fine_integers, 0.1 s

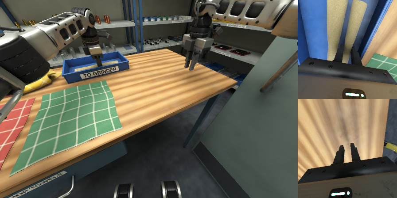R 558 -215 916, 0 0 -100, -91 -41 0, 21. L 645 232 881, 11 6 -99, -88 -46 -12, 22. Base. Head -3 43. Camera 123 -4 1121, 73 -4 -68, -5 -100 0
55809,-21539,91563,26326,-17109,22,2053,64514,23220,88118,-25975,15715,-930,2238,0,0,0,-496,7508

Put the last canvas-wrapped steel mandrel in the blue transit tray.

55786,-21554,91579,26329,-17112,24,2053,64469,23221,88066,-25964,15709,-931,1250,-10,0,0,-470,7508
